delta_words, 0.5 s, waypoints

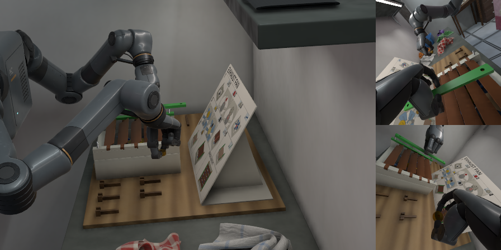R -96 591 1334, 0 100 0, 46 0 89, 10, tips 17 28 107, 25 63 109, 6 45 63, -14 43 57. L -157 566 1626, 3 100 -5, -28 6 96, 6, tips 16 -31 107, 25 -62 109, 6 -45 64, -14 -42 57. Base. Camera 741, -2 36 93, 100 5 0

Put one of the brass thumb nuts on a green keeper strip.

R right 0 close 10t500506497i499492496m500500500r500500500 L left 21 down 22 near 117 tipaway 0 close 6t502493497i499507497m500500500r500501500 B500500500
